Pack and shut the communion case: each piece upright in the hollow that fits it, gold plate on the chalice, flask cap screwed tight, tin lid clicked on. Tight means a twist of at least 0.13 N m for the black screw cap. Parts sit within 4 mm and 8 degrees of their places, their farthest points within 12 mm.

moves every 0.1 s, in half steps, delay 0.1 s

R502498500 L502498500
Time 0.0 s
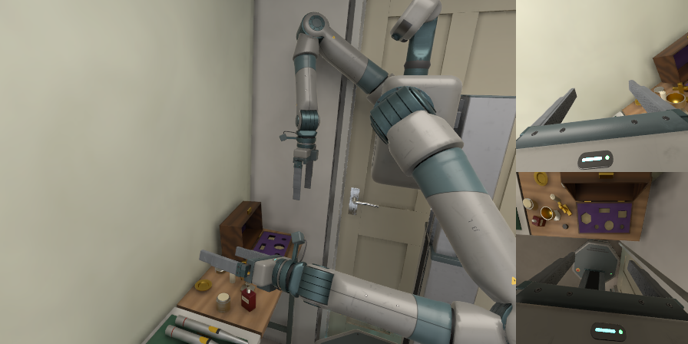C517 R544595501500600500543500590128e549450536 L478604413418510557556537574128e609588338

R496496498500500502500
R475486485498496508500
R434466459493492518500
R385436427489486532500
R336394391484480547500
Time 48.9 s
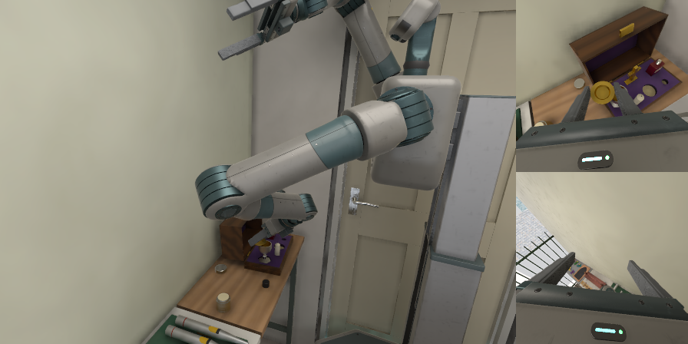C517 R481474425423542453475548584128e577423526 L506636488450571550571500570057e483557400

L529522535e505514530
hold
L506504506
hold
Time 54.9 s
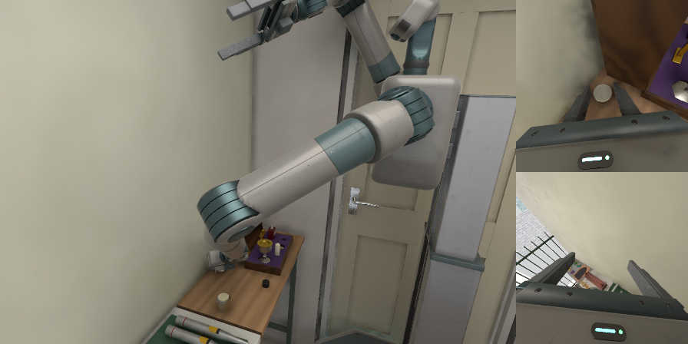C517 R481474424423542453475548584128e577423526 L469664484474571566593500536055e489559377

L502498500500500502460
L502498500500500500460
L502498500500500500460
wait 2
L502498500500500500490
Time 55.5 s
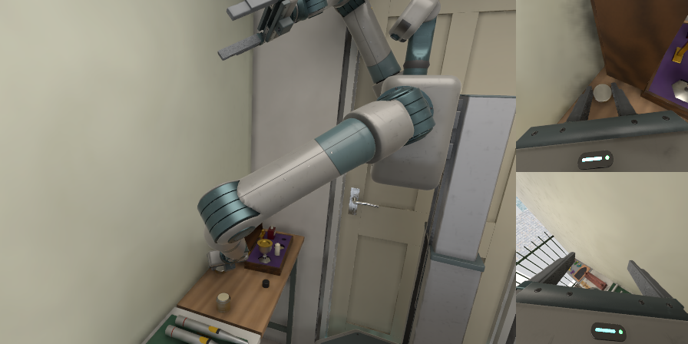C517 R481474424423542453475548584128e577423526 L469664484474571566593500536044e489559377

L502498500500500500490
L502498500500500500490
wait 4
L504474490500496502500
L507452474500492502500
L510442442500480500500
L516450411500470500500
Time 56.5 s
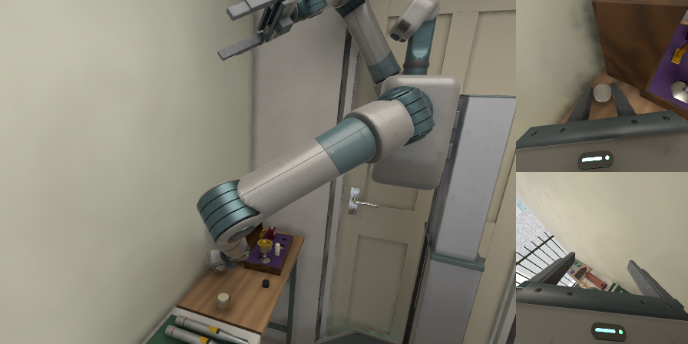C517 R481474425423542453475548584128e577423526 L469660482472571565592500539044e489555373

L519460385500462500500
L521466371500458500500
L522468365502456500500
L522470363500456500500
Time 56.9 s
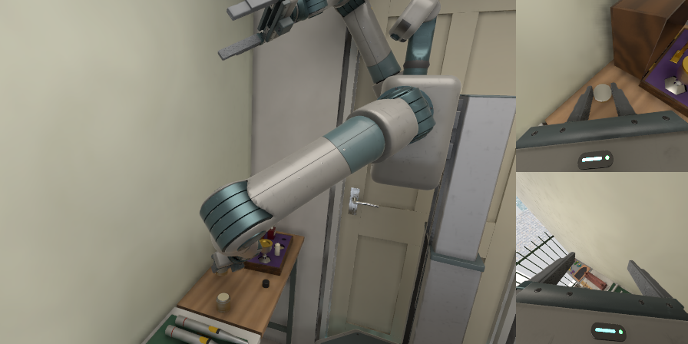C517 R481474424423542453474548584128e577423526 L472654464460571558582500557044e497554356

L522472367500456502500
L519478375500460502500
L518494397500466502500
L513508424500476500500
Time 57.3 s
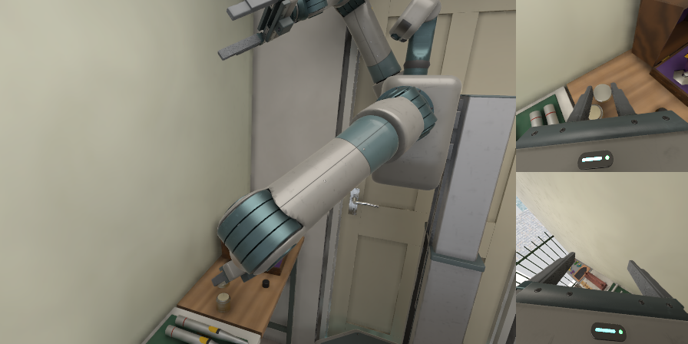C517 R481474424423542453474548584128e577423526 L475650443448571547567500574044e507551343

L510512456500484500500
L505508480
hold
hold
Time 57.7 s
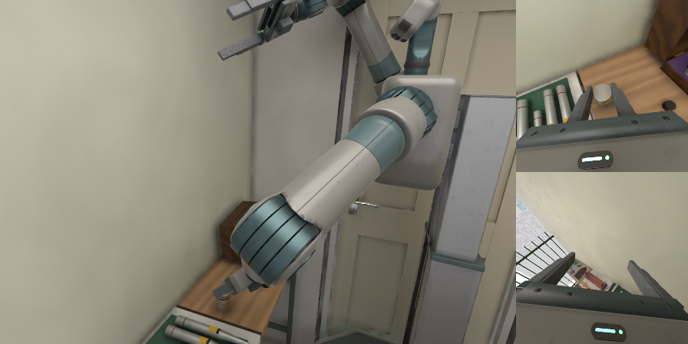C517 R481474424423542453475548584128e577423526 L476652436444571543560500580044e509552341

L502498500
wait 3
L502502500
L504506500
L504514500
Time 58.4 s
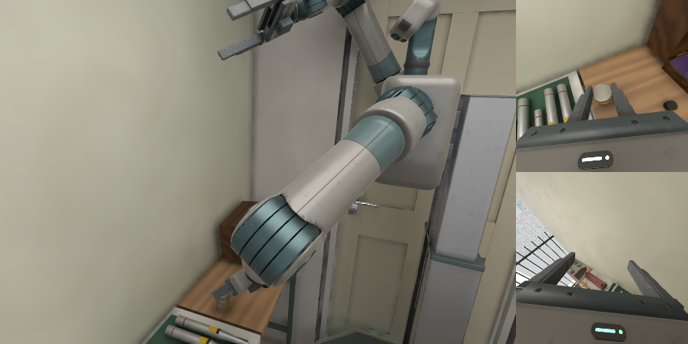C517 R481474424423542453475548584128e577423526 L476652436443571543560500580044e509552341

L504518500
L502516502
L502508502
hold
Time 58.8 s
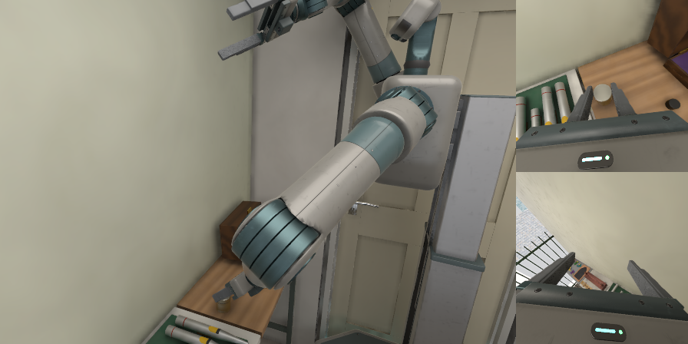C517 R481474424423542453475548584128e577423526 L476655436443570543560500580044e509554341

hold
L502506500
L502512500
L502518500
L502524500500500500500
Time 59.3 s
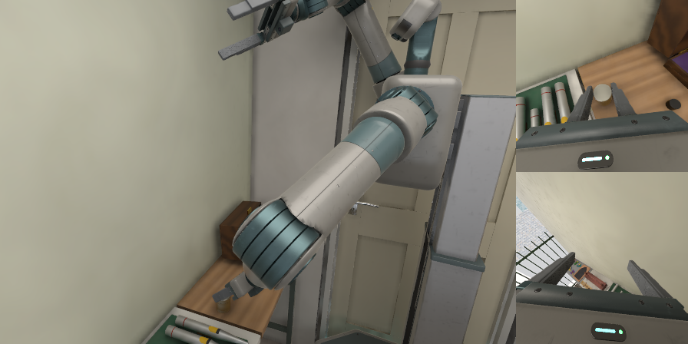C517 R481474424423542453474548584128e577423526 L476655436443570543560500580044e509554342

hold
L502520500
L502498500
L504474502
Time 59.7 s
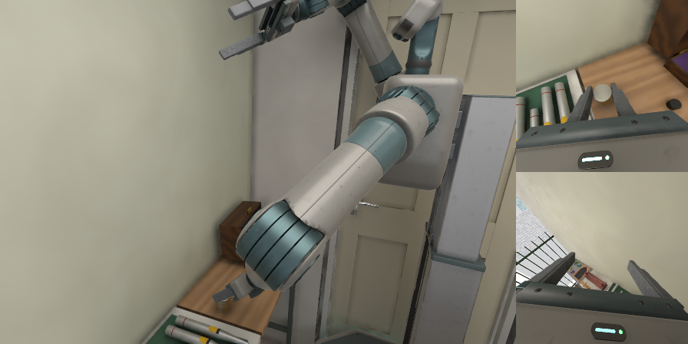C517 R481474424423542453474548584128e577423526 L476655436442569544560500580044e510555341

L511452514
L519434529e486476501
L530442543e481490513
L534460547
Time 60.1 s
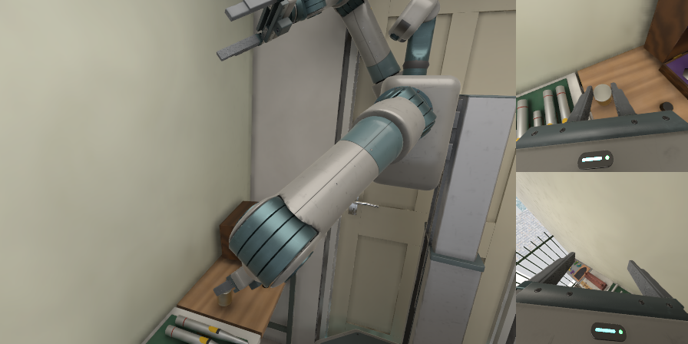C517 R480474424423542453475548584128e577423526 L478648439443571543560500580044e508552341

L526478539
hold
L506496508
hold
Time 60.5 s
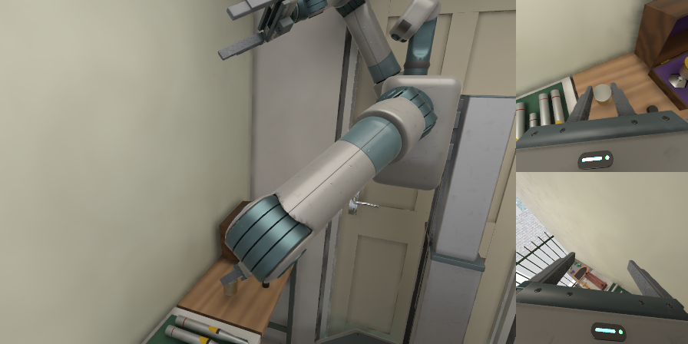C517 R481474425423542453475548584128e577423526 L481646444443570543560500580044e506554344

hold
hold
hold
hold
L506466508500502500500
